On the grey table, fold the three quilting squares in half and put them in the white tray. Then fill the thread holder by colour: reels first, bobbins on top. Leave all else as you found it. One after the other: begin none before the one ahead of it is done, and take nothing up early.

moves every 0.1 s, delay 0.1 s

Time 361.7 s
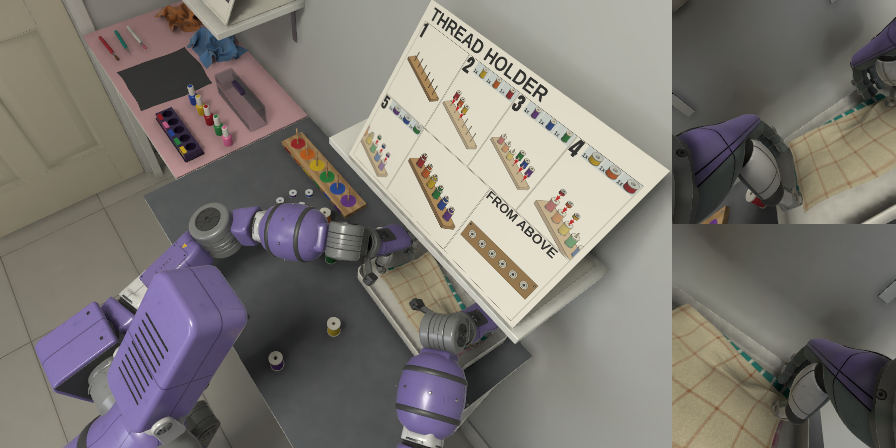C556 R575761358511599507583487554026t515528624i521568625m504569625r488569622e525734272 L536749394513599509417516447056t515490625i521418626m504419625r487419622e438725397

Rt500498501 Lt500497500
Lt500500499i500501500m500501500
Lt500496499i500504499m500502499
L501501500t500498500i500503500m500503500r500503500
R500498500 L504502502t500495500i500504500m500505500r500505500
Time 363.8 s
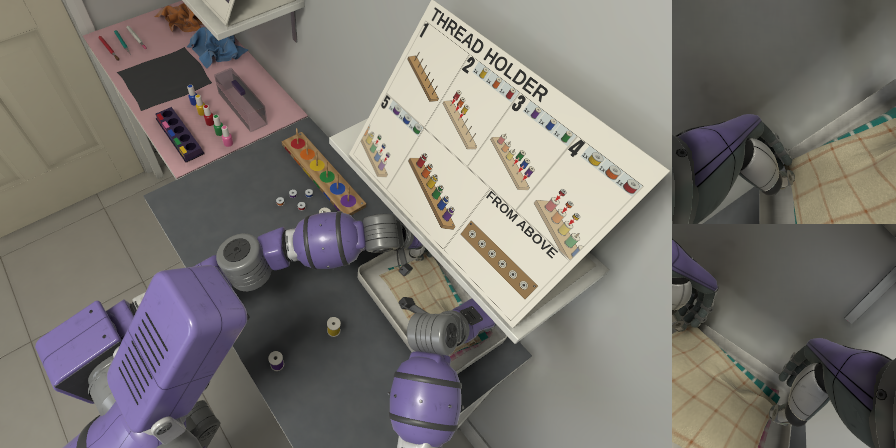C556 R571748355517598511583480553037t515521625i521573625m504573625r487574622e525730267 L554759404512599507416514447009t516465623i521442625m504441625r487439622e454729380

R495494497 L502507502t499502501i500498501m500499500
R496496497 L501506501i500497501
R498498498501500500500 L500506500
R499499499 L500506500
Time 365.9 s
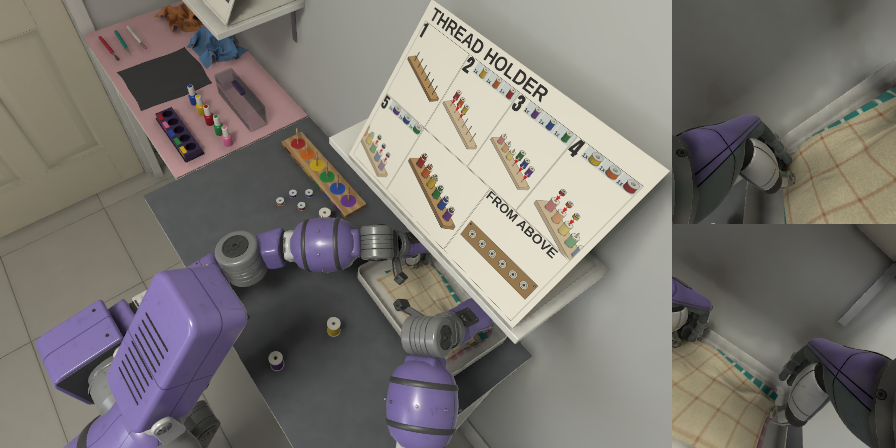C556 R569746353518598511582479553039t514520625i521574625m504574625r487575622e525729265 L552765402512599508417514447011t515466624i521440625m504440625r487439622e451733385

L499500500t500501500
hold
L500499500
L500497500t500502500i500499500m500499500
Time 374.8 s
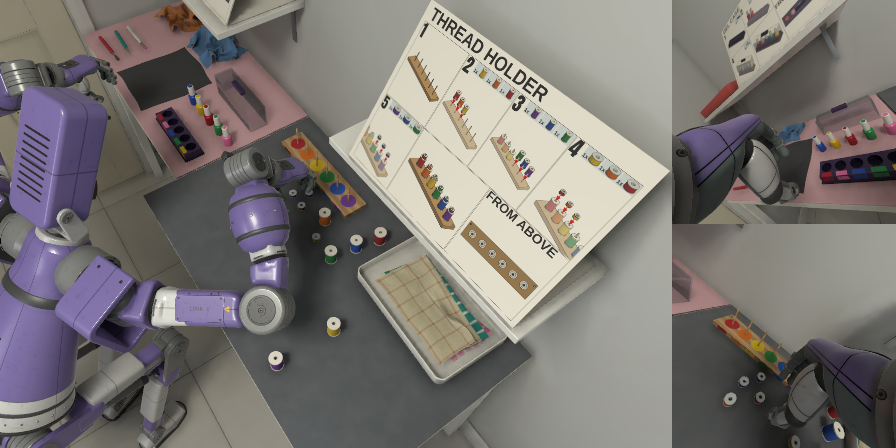C556 R474745441505600505573493568043t515518625i521576626m504576625r487576622e468730355 L351721504516594530457534417040t515481624i521426626m504426625r487426622e269723481

R505501496
R512502492500501500500
R518502488
R522502485500501500500
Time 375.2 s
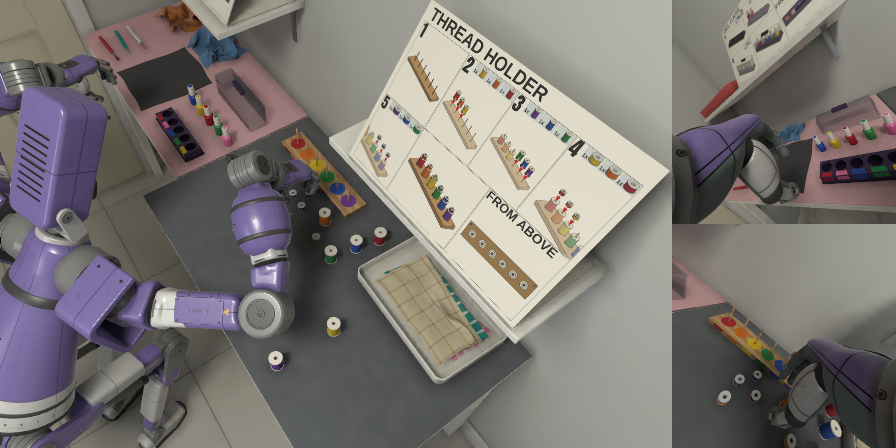C556 R477745439505600504573493568043t515518625i521576626m504576625r487576622e468731353 L351721504516594530457534417040t515481624i521426626m504426625r487426622e269723481

R526503483500502501500
R528504483
R530504483499501500500
R531504483499501500500
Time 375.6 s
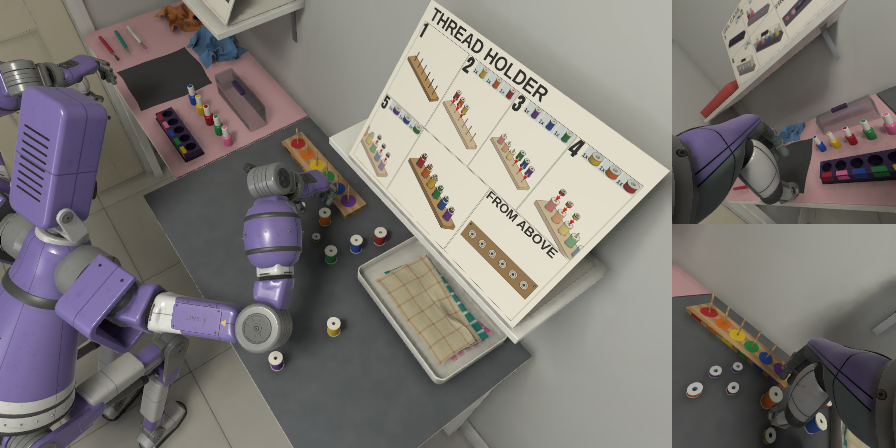C556 R488747432504600504574494567043t515518625i521576626m504576625r487576622e467733346 L351721504516594530457534417040t515481624i521426626m504426625r487426622e269724481

R530504484
R530505485500501500500
R530504488
R532504490
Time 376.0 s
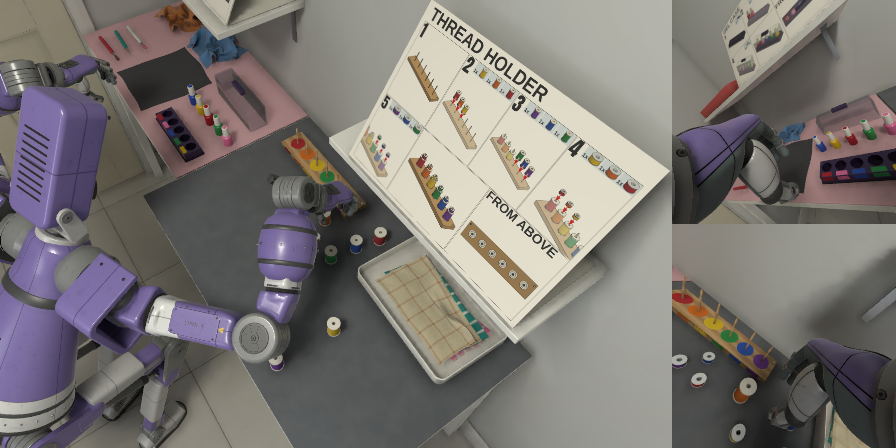C556 R501748426504600503575495566043t515518625i521576626m504576625r487576622e466734342 L351721504516594530457534417040t515481624i521426626m504426625r487426622e269724481

R534504491499500500500
R535504492
R535504494
R532504496500500500500e503496509
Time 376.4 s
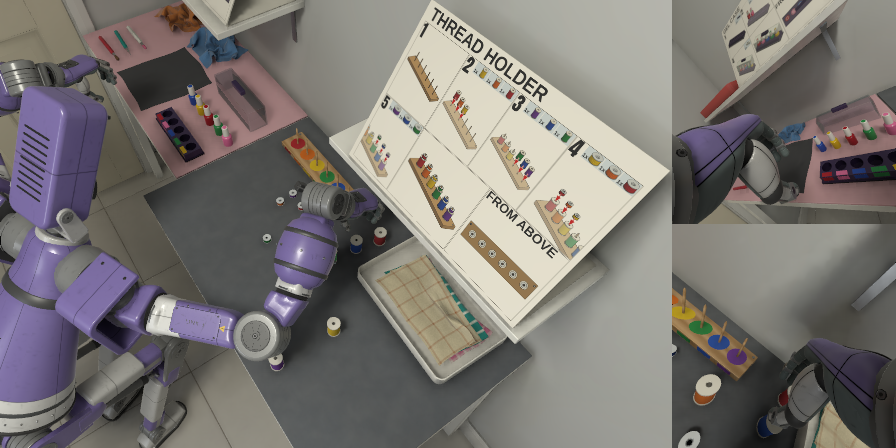C556 R516750422503600503575496566043t515518625i521576626m504576625r487576622e466735343 L351721504516594530457534417040t515481624i521426626m504426625r487426622e269724481

R527504497
R520504498
R514506499
R510507500
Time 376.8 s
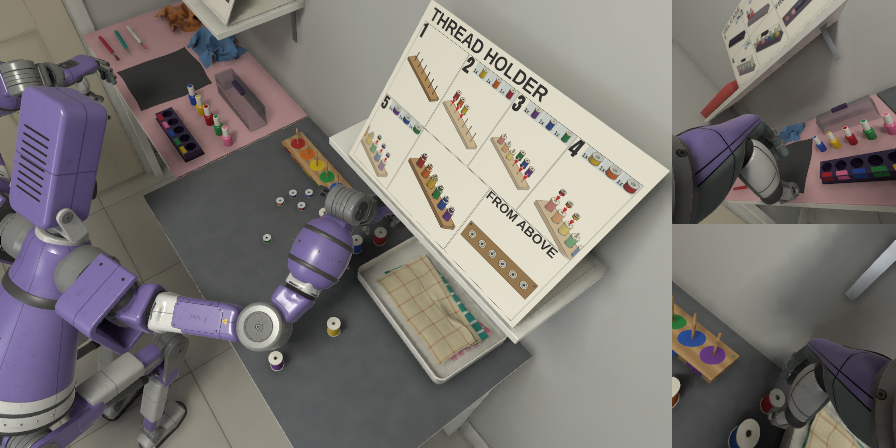C556 R526752421503600503575496566043t515518625i521576626m504576625r487576622e467734347 L351721504516594530457534417040t515481624i521426626m504426625r487426622e269723481

R506506501
R504505501
R502503500
hold
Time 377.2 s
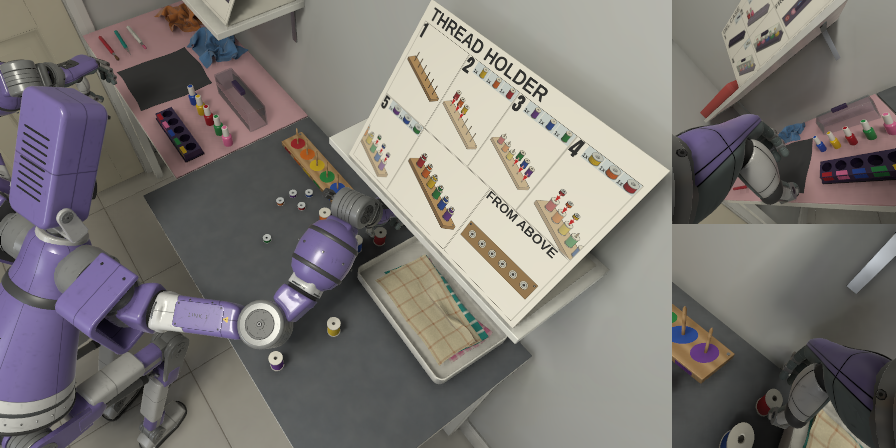C556 R529754421503600503575496566043t515518625i521576626m504576625r487576622e467734348 L351721504516594530457534417040t515481624i521426626m504426625r487426622e269723481

hold
hold
R500502500
R500505500
R500508501
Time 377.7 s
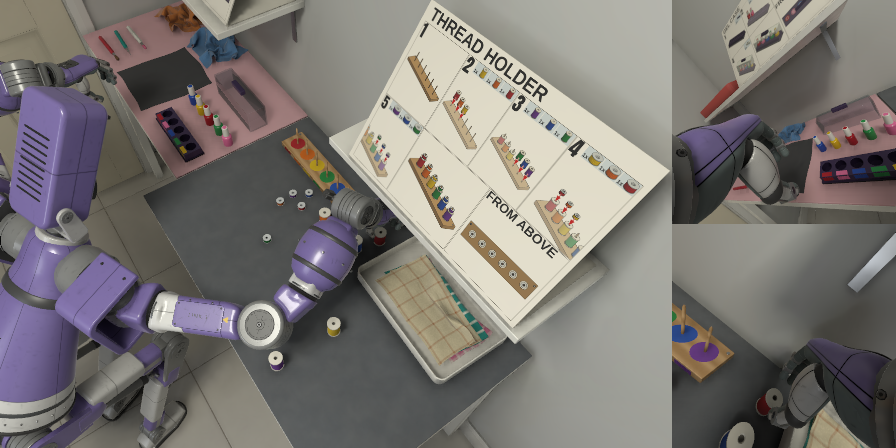C556 R529755421503600503575496566043t515518625i521576626m504576625r487576622e467734348 L351721504516594530457534417040t515481624i521426626m504426625r487426622e269723481

R500510501
R500511500
R501510500
R501509500
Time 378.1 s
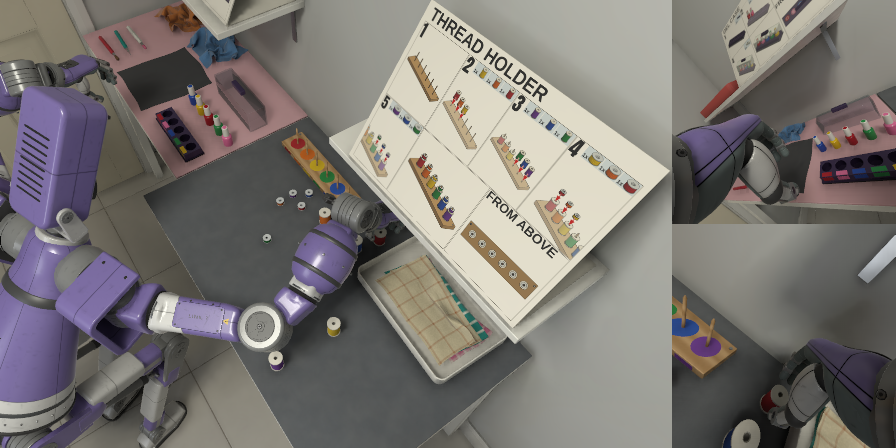C556 R529759421503600503575496566043t515518625i521576626m504576625r487576622e467735347 L351721504516594530457534417040t515481624i521426626m504426625r487426622e269723481

R500508500
R500506500
R500504500
hold
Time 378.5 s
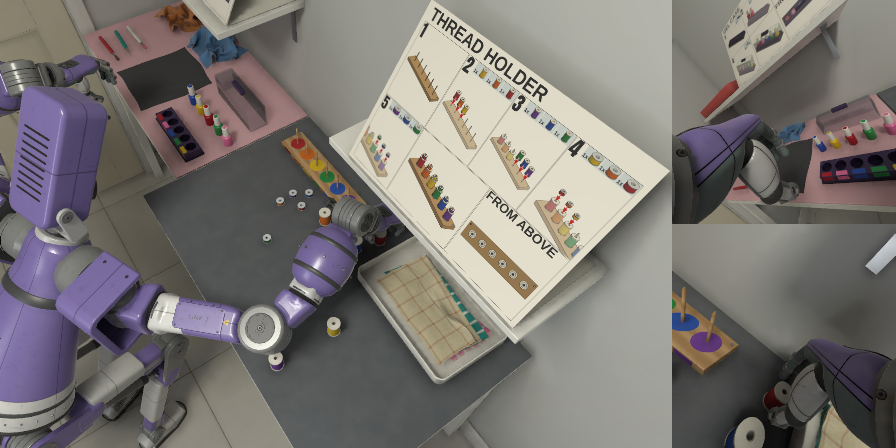C556 R529762421503600503575496566043t515518625i521576626m504576625r487576622e467736346 L351721504516594530457534417040t515481624i521426626m504426625r487426622e269723481

hold
Rt500503500i500497500m500497500r500497500
Rt500506500i500495500m500495500r500494500
Ri500495500m500495500
Rt500505500i500495500m500495500r500494500
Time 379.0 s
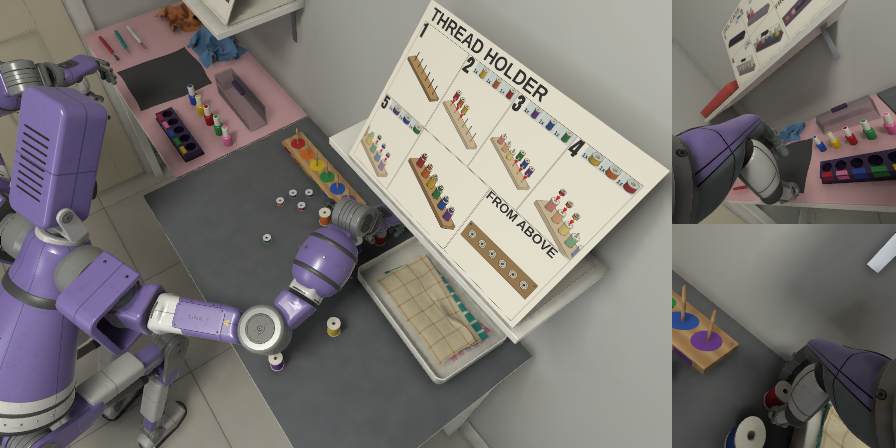C556 R529762421503600503575496566038t515520625i521573626m504573625r487573622e467737346 L351721504516594530457534417040t515481624i521426626m504426625r487426622e269723481

Rt500504500i500494500m500495500r500494500
Rt500504500i500494500m500495500r500494500
Rt500505500i500494500m500495500r500494500
Rt500501500i500499500m500495500r500494500
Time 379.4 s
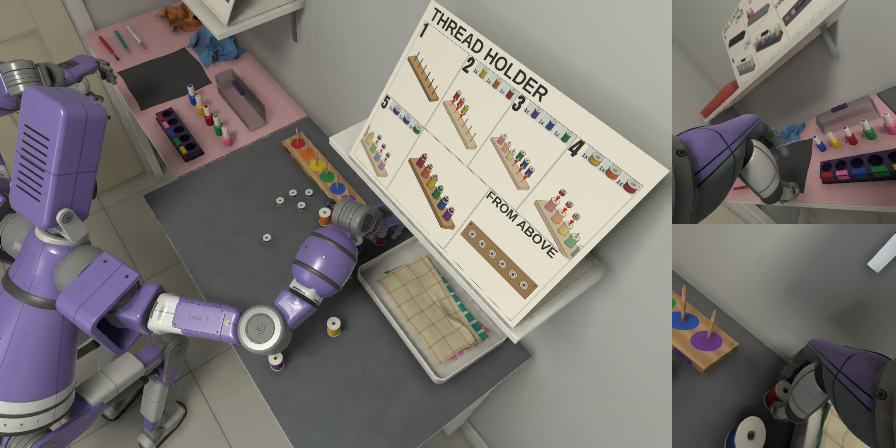C556 R529762421503600503575496566026t515526625i521567626m504567625r487566622e467737346 L351721504516594530457534417040t515481624i521426626m504426625r487426622e269723481

Rm500495500r500494500
Rt500505499i500496499m500499500
Rt500510498i500493499m500500499
Rt501512497i500493498m500499498
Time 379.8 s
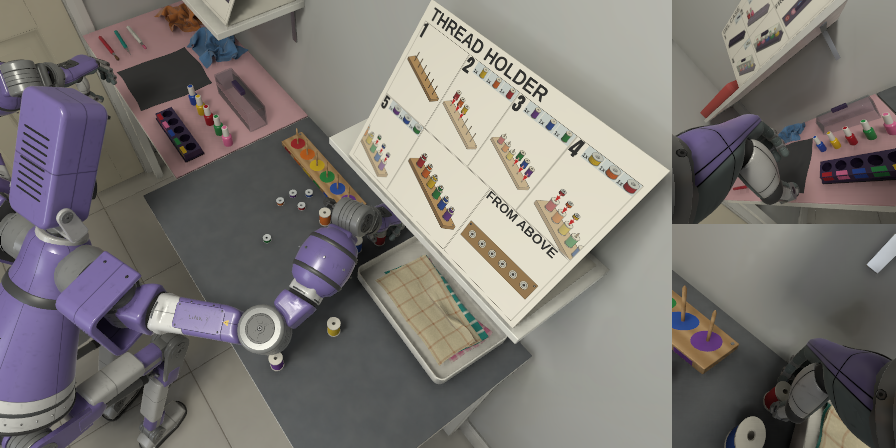C556 R529762421503600503575496566024t515525625i521566626m504563626r487559622e467736346 L351721504516594530457534417040t515481624i521426626m504426625r487426622e269723481

hold
Rt501510498
hold
Ri499492498
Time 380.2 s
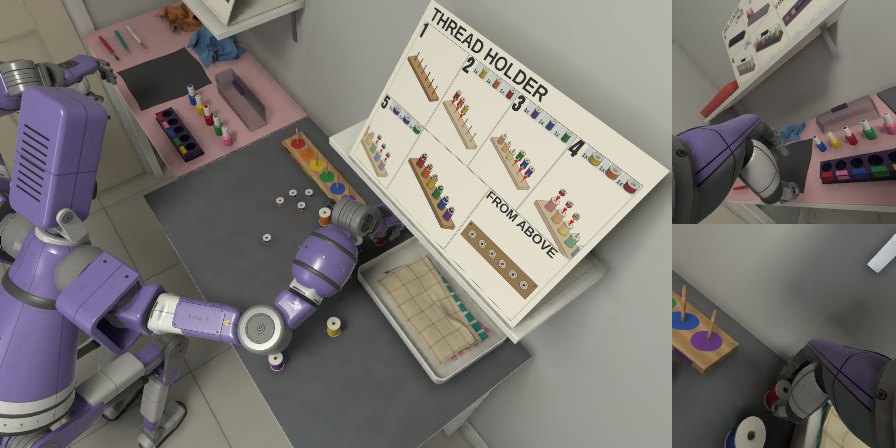C556 R529762421503600503575496566023t515527624i521566626m504564625r487558622e467737346 L351721504516594530457534417040t515481624i521426626m504426625r487426622e269723481

hold
hold
R500498500t502511497m500497499
R500495500
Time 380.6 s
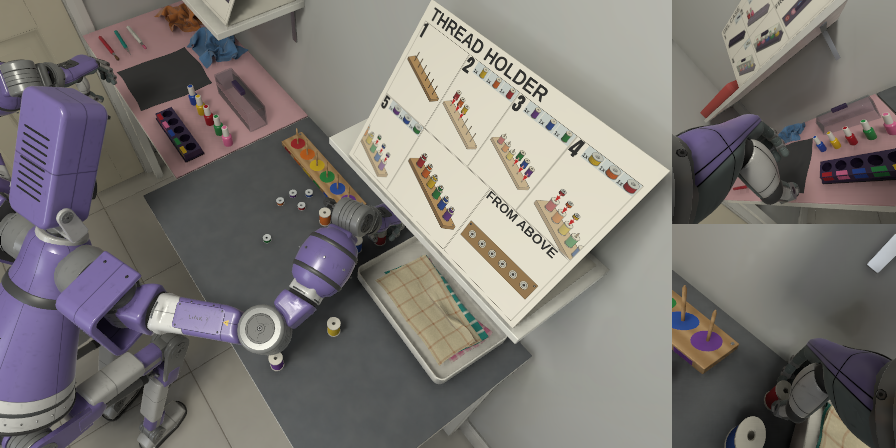C556 R529762421503600503575496566023t514527625i521565626m504564625r487558622e467737346 L351721504516594530457534417040t515481624i521426626m504426625r487426622e269723481

R500491501
R500489500
R500488500i500491498
R500486500
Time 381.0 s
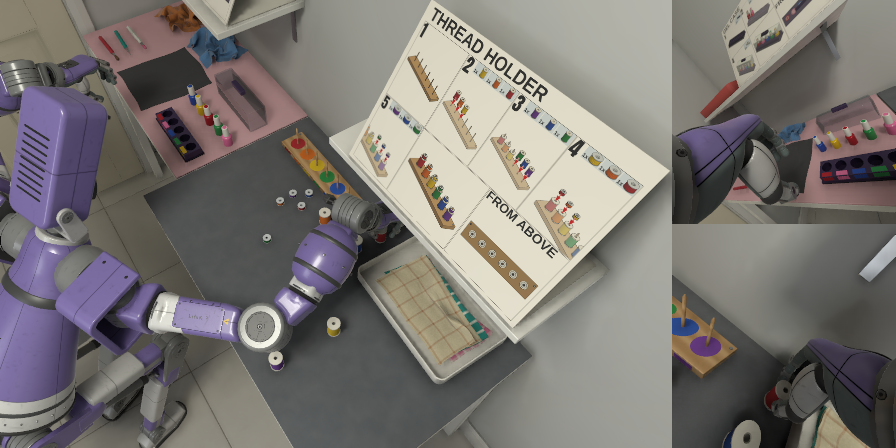C556 R529759421503600503575496566022t515528624i521566626m504564625r487558622e467736347 L351721504516594530457534417040t515481624i521426626m504426625r487426622e269723481

R499484501
R498483500t502512497
R497485500
R496488501
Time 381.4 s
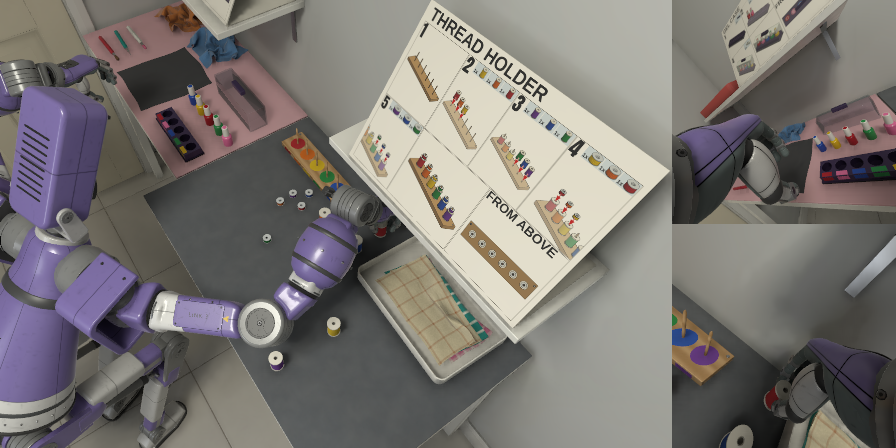C556 R528752421503600503575496566022t515528624i522565626m504564625r487558622e468734349 L351721504516594530457534417040t515481624i521426626m504426625r487426622e269723481

R493491503i499490497
R488494505
R481495508
R475496512
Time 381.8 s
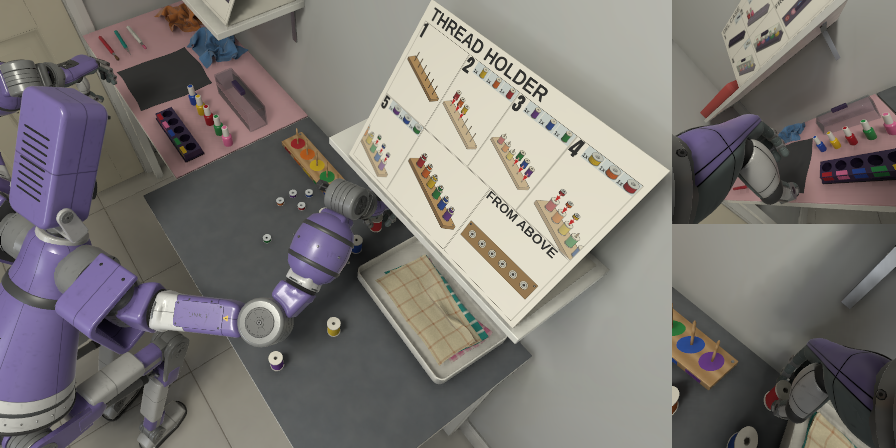C556 R524749423503600503575496566022t515527624i522565626m504564625r487558622e468733349 L351721504516594530457534417040t515481624i521426626m504426625r487426622e269723481

R471497515
R470498518
R471497520500500501500
R473496522e502494511
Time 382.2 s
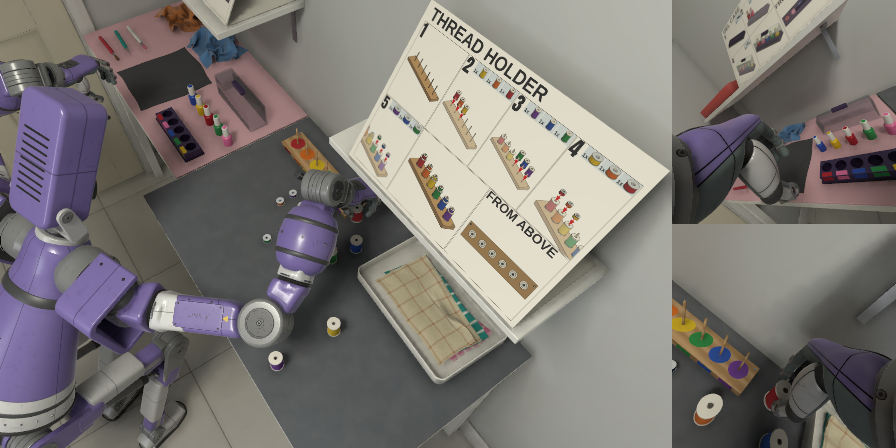C556 R512747430504600503575496566022t515527624i522565626m504564625r487558622e468733349 L351721504516594530457534417040t515481624i521426626m504426625r487426622e269723481

R474495525
R476493526
R477493529500499500500
R476492531500498500500
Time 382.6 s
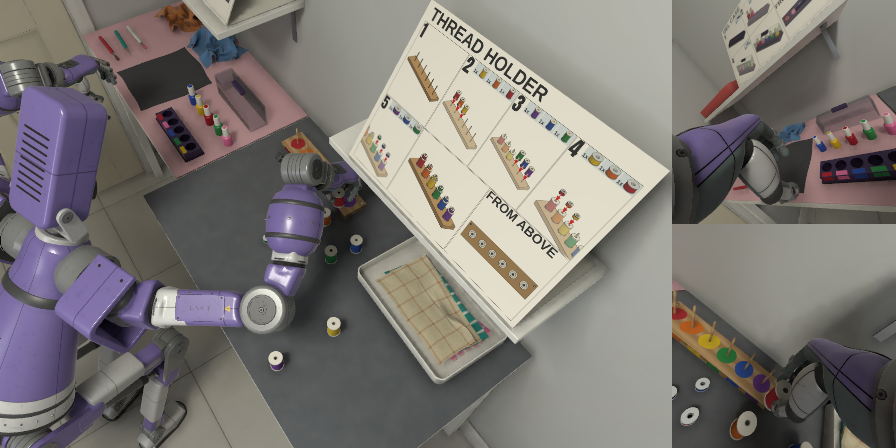C556 R502745440503600503575496566022t515527624i522565626m504564625r487558622e468731355 L351721504516594530457534417040t515481624i521426626m504426625r487426622e269723481

R475491532500497500500
R475492531
R475493532500498500500
R477495531500497500500
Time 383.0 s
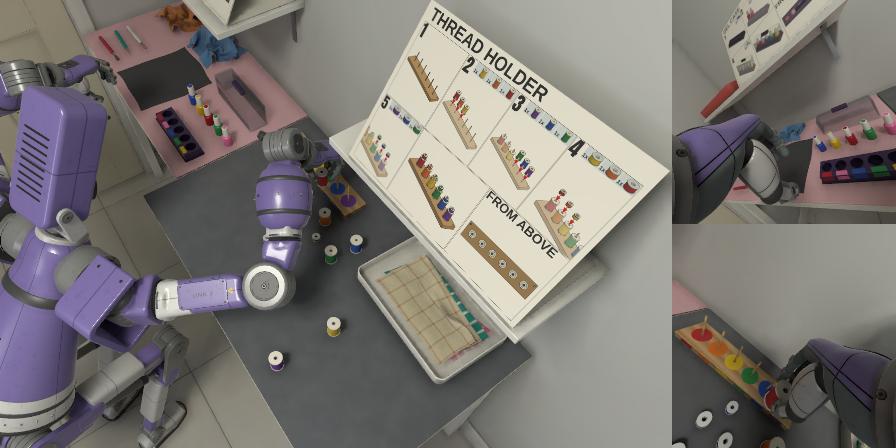C556 R491741453503600502573496568022t515527624i522565626m504564625r487558622e468728367 L351721504516594530457534417040t515481624i521426626m504426625r487426622e269723481

R479496531500497500500
R482497532500498500500e494490529
R484497536500497500500
R486497539501497500500
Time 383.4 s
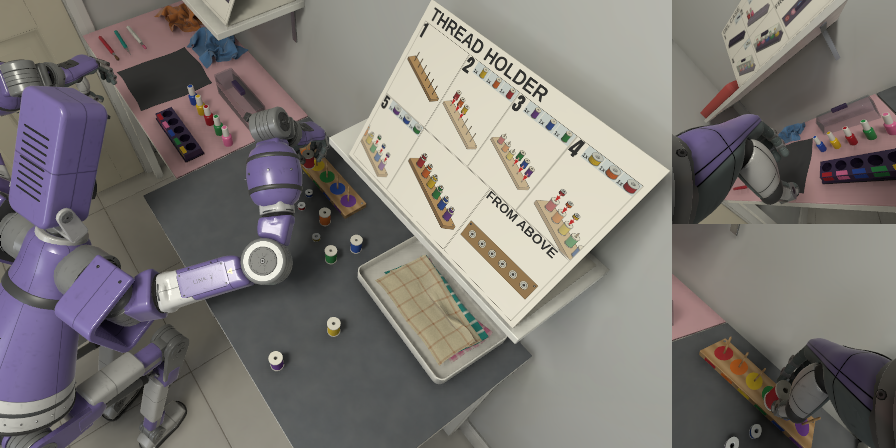C556 R482740467503600502571497571022t515527624i522565626m504564625r487558622e466726379 L351721504516594531457534417040t515481624i521426626m504426625r487426622e269723481

R489499539501497500500
R491499539500497500500
R493499537500497500500
R494499535
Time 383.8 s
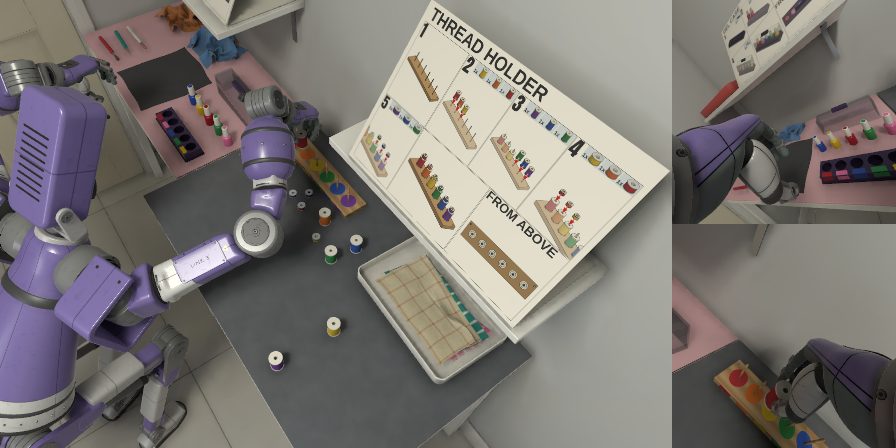C556 R478739484502600502567497574022t515527624i522565626m504564625r487558622e461723394 L351721504516594530457534417040t515481624i521426626m504426625r487426622e269723480

R496499529501499499500
R496499524501499499500
R497500518501499500500
R497502515
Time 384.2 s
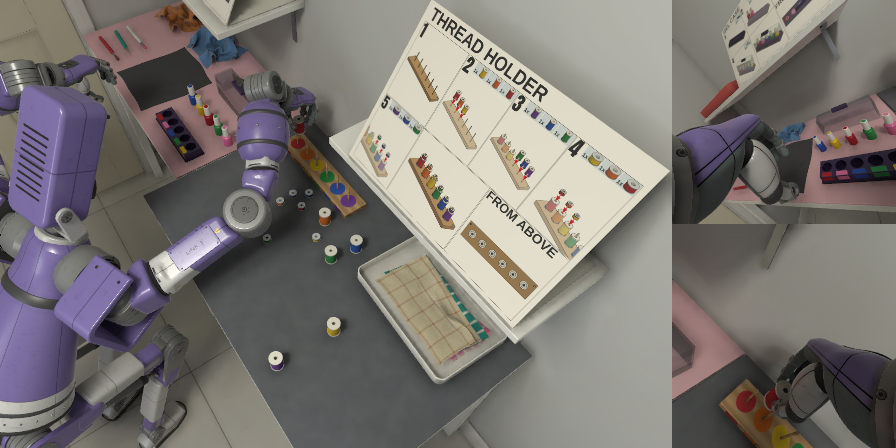C556 R476739495502600503566496575022t515527624i522565626m504564625r487558622e454721405 L351721504516594531457534417040t515481624i521426626m504426625r487426622e269723480

R497503513
R497504511t503512497i499490497m500498500
R498503508
R499503505
